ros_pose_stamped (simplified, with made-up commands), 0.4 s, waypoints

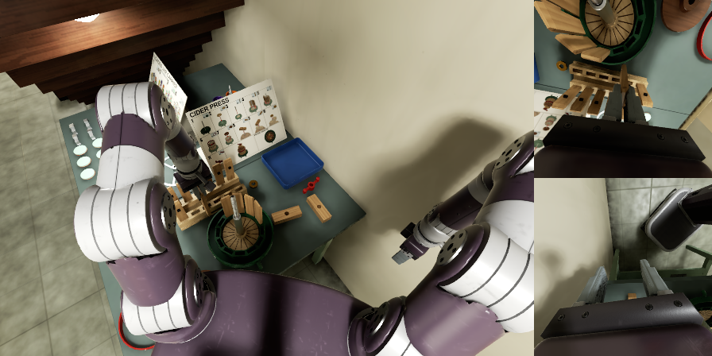R 339 -342 216, 0 0 -100, -78 63 0, 60. L 402 313 248, 0 0 -100, -74 68 0, 11. Base. Camera 13 13 973, 56 11 -82, 19 -98 0
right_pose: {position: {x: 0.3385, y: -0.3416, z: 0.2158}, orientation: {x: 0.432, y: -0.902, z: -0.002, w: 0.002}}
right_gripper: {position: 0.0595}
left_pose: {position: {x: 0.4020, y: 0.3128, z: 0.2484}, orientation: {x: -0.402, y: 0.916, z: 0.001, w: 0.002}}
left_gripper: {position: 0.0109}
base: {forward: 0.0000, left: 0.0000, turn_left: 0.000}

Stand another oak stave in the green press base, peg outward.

right_pose: {position: {x: 0.3386, y: -0.3418, z: 0.2157}, orientation: {x: 0.432, y: -0.902, z: -0.002, w: 0.001}}
left_pose: {position: {x: 0.3918, y: 0.2742, z: 0.2574}, orientation: {x: -0.002, y: 1.000, z: 0.000, w: -0.002}}
left_gripper: {position: 0.0000}
base: {forward: 0.0001, left: 0.0001, turn_left: 0.000}
